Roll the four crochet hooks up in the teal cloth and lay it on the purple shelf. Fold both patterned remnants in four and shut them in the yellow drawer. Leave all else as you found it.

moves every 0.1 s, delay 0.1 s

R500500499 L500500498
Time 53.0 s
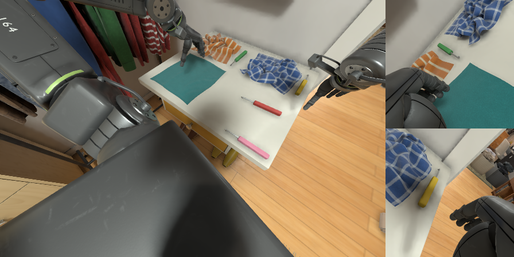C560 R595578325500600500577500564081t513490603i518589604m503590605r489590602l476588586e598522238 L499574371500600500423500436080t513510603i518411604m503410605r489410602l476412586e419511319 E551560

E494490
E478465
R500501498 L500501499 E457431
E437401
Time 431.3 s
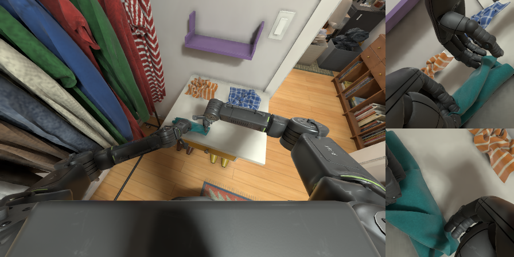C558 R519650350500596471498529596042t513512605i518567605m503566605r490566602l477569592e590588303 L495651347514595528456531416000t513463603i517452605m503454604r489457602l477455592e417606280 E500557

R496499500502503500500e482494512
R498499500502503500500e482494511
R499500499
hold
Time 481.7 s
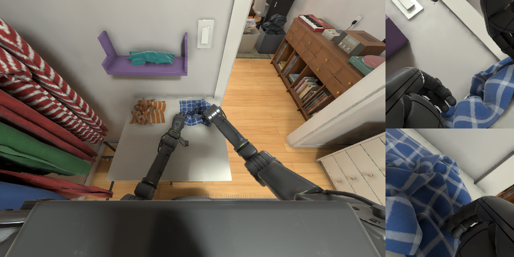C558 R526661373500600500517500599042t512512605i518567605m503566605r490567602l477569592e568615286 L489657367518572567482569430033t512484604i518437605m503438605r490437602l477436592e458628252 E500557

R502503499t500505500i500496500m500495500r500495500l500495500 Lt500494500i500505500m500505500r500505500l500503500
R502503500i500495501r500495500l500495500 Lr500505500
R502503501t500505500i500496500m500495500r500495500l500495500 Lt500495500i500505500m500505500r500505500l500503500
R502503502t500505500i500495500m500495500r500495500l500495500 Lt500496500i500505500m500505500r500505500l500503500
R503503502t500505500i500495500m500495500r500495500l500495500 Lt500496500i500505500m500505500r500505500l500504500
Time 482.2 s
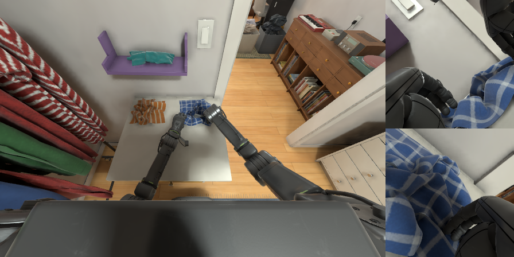C558 R526661373500600500517500599034t512515605i518562605m503562605r490562602l477563592e567615286 L489657367518572567482569430023t513478605i517442605m503443605r490442602l477438592e458628252 E500557

R503503502i500495500m500495500r500495500l500495500 Lt500496500i500505500m500505500r500505500l500504500
R502503502t501505500i500495500m500495500r500495500l500495500 Lt500496500i500505500m500505500r500505500l500505500
R502504503t500505500i500495500m500495500r500495500l500495500 Lt500496500i500505500m500505500r500505500l500506500
R502504503t500506500i500495500m500495500r500495500l500495500 Lt500496500i500505500m500505500r500505500l500506500
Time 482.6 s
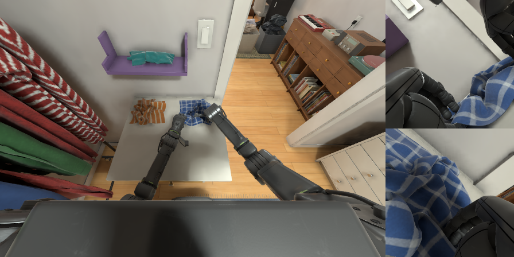C558 R526661374500600500517500599025t512519605i518557605m503556605r490555602l477557592e567614287 L489657367518572567482569430012t513473605i517449605m503449605r490449602l477443592e458628252 E500557

R502504503t500506500i500495500m500495500r500495500l500495500 Lt500495500i500505500m500505500r500505500l500506500
R502504503t501506500i500495500m500495500r500495500l500495500 Lt500495500i500505500m500505500r500505500l500506500
R502504503t501507499i500495500m500495500r500495500l500495500 Lt500495500i500506500m500505500r500505500l500506499
R503504503t501508499i500495500m500495500r500495500l500495500 Lt500495500i500506499m500505500r500505500l500506499
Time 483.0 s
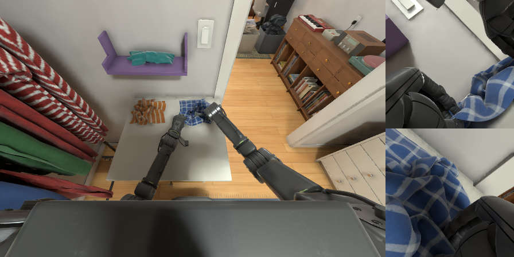C558 R526661376500600500517500599014t512523605i518551605m503549605r490549602l476551592e566613288 L489657367518572567482569430001t513468605i518454606m503455605r490455602l477451592e458628252 E500557

R503504502i500495500m500495500r500495500l501495500 Lt500494500i500506499m500506500r500505500l500506500
R502504502t500505500i500495500m500495500r500495500l501494500 Lt500492499i500506498r500504500l500505500
Rt500504500i500495500m500495500r500495500l500494500 Li500504499m500503499
Rt500505500i500495499m500495500r500495500 Lt501487496i499506498m501504498
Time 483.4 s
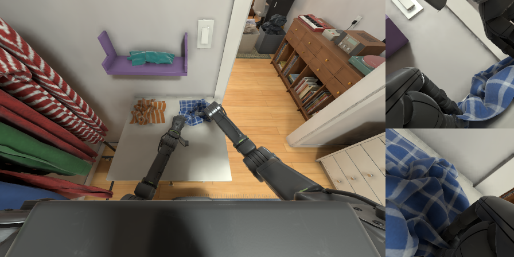C558 R526661377500600500517500599001t513530604i517545605m503543605r489543602l477544592e566613289 L489657367518572567482569430000t513468606i518458606m503460607r489460603l476458592e458628252 E500557

R502504499t500506500i500495499m500496500 Lt501481494i498510496m501506497
Rt501506498i500497499m500499499 Lt501480494
Rt501511496i499495498m501497498
Rt502517494i499492497m501495498
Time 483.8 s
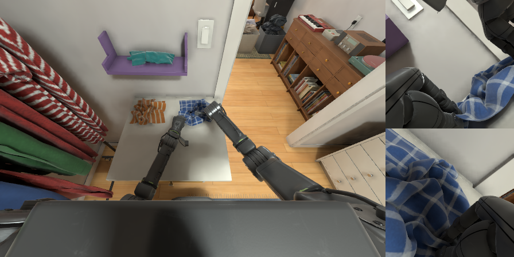C558 R526661378500600500517500599000t512530605i518542605m503541606r489538602l476540592e566613289 L489657367518572567482569430000t512466606i517457606m503460607r489462602l477460592e458628252 E500557

Ri499492497
hold
hold
R504499497501499500500 L501497499499500500500
R505494495502498500500 L501492498498500501500
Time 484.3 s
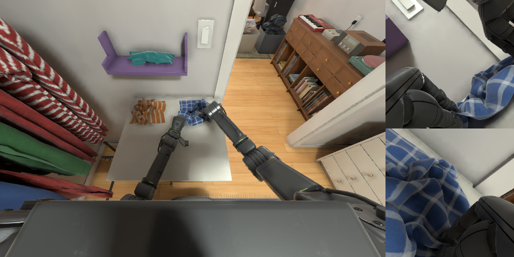C558 R526661378500600500517500599000t512531605i518541605m504540606r489538602l476540592e566613289 L489657367518572567482569430000t512466606i517456606m503460607r489462602l477460592e458628252 E500557

R507485492505496500500 L501484498497500501500
R508477489506495500500 L502479496497500501500
R510473487507494499500 L502475496496500501500
R510471487508493500500 L503474495496500501500
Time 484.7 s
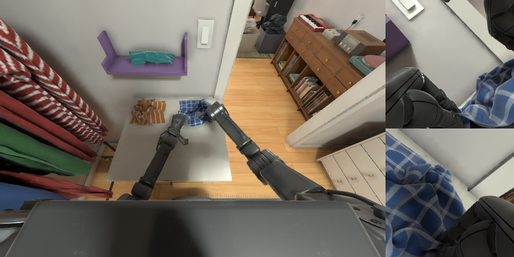C558 R528656375501600504513496599000t512531605i518541605m504540606r489538602l476540592e570614286 L489652366517574565481567428000t512466606i517456606m503460607r489462602l477460592e454628252 E500557

R510470487508493500500 L502473495496500501500
R511468488509492500500e517500493 L503472495497500501500
R511467488509492500500e518498494 L503471495498500501500
R512467487510492500500 L503471496498499501500e473495509
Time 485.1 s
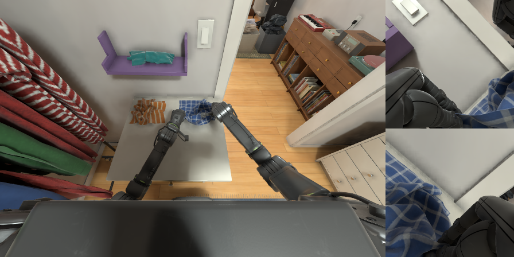C558 R531645372500599514504486599000t512531605i518541605m504540606r489538602l476540592e579615281 L489642365516578561481563425000t512466606i517456606m503460607r489462602l477460592e449628253 E500557

R512467487510492501500 L504470496498499501500
R512467487510492501500 L503470496498499501500
R512467487509492501500 L503470495498500501500
R512468488509492500500 L503471495497500501500
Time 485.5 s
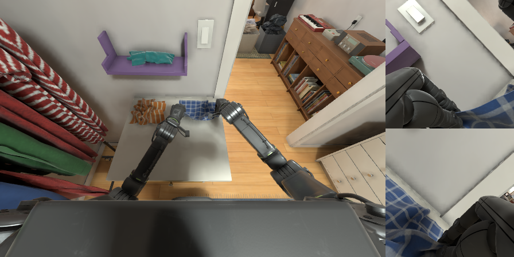C558 R535633368498596526495474596000t512531605i518541605m504540606r489538602l476540592e589614277 L490632364514579559481561423000t512466606i517456606m503460607r489462602l477460592e446627257 E500557

R510473490508494500500 L503476496
R509480492506495500500 L503482497
R505489495 L502490498
R503496497
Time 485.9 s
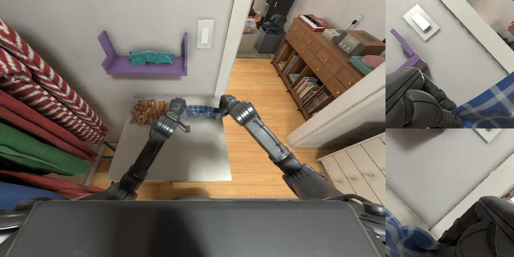C558 R538623365495593535487464593000t512531605i518541605m504540606r489538602l476540592e596612274 L490623362514581557480559422000t512466606i517456606m503460607r489462602l477460592e444626260 E500557

hold
hold
L502501499
L502501499
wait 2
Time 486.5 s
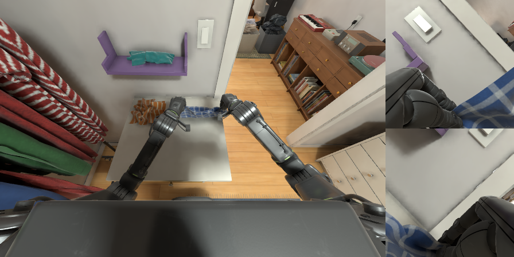C558 R538621364495593536486463592000t512531605i518541605m504540606r489538602l476540592e598611273 L490621362514581557480559422000t512466606i517456606m503460607r489462602l477460592e444626261 E500557

R504496500501500501500 L502496500500499500500
R506489501503500501500 L504489502
R510481502504501501500 L506480503e485494513
R512475503505501501500 L508474504501499500500e481491519
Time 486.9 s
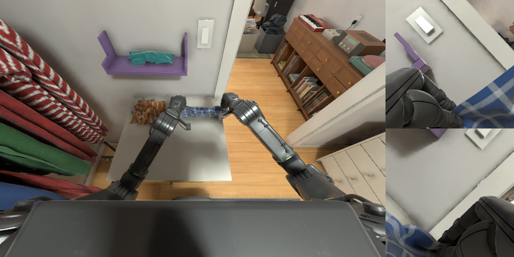C558 R539619365494592538486462591000t512531605i518541605m504540606r489538602l476540592e598611273 L491619363514581557481559421000t512466606i517456606m503460607r489462602l477460592e445626262 E500557

R513471504505501501500 L508470504e483490521
R513469504506501501500 L508469505501499500500e488491520
R513469503506501501500 L508468505501499499500e492491519
R514469503506501501500 L509468505e489489521
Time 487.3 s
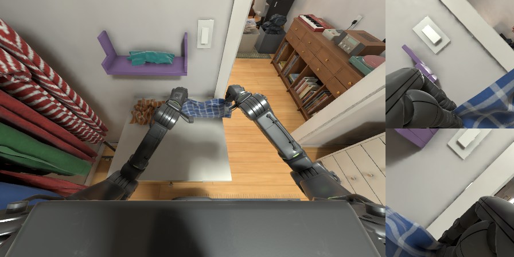C558 R543608367494590544488456589000t512531605i518541605m504540606r489538602l476540592e601608274 L493608365513580558482560422000t512466606i517456606m503460607r489462602l477460592e444623269 E500557

R513469504506501501500 L509468504501499500500e485486523
R513470504505501500500 L508470504501499500500e486486522
R512475503505501500500 L507474504501499500500e486487518
R509481502504501501500 L506480503501499500500e485489514
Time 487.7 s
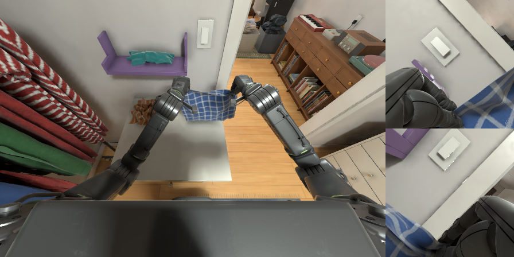C558 R546597368494586550489450586000t512531605i518541605m504540606r489538602l476540592e603605276 L495597367513579559483561422000t512466606i517456606m503460607r489462602l477460592e445619278 E500557

R507489500 L504488501
hold
R503500499
hold
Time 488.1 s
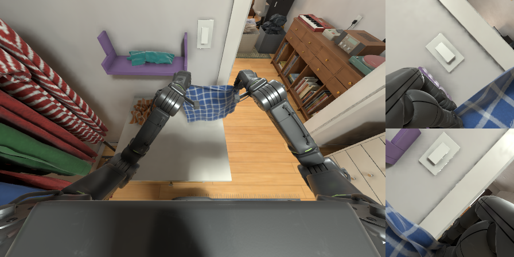C558 R548592369494585552490447584000t512531605i518541605m504540606r489538602l476540592e604604277 L496592367512579560484561423000t512466606i517456606m503460607r489462602l477460592e445616283 E500557

hold
hold
hold
L502502500
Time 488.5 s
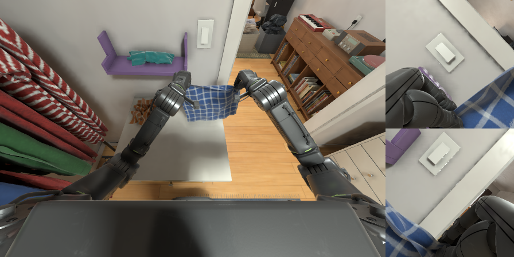C558 R548592369494585552490447584000t512531605i518541605m504540606r489538602l476540592e604604277 L496592367512579560484561423000t512466606i517456606m503460607r489462602l477460592e445616283 E500557

hold
R502502500
L502501500
hold
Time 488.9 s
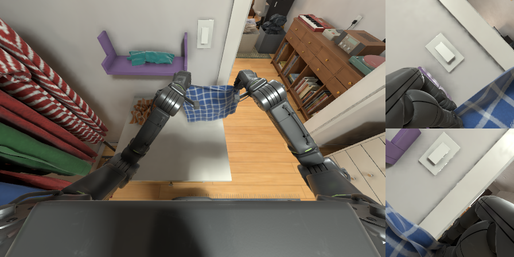C558 R548592369494585552490447584000t512531605i518541605m504540606r489538602l476540592e604604277 L496593367512579560484561423000t512466606i517456606m503460607r489462602l477460592e445616283 E500557

hold
hold
hold
hold
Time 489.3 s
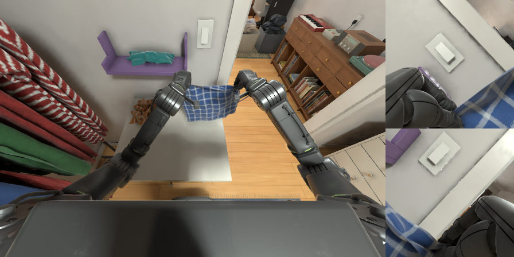C558 R548592369494585552490447584000t512531605i518541605m504540606r489538602l476540592e604604277 L496592367512579560484561423000t512466606i517456606m503460607r489462602l477460592e445616283 E500557

hold
hold
hold
hold
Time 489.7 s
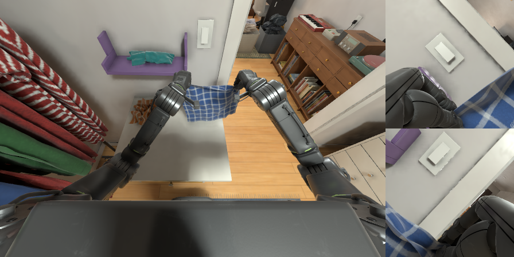C558 R548592369494585552490447584000t512531605i518541605m504540606r489538602l476540592e604604277 L496592367512579560484561423000t512466606i517456606m503460607r489462602l477460592e445616283 E500557

hold
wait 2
L501501500
R502502501 L501501501 B498499500
R501502502 L501501503 B497499500
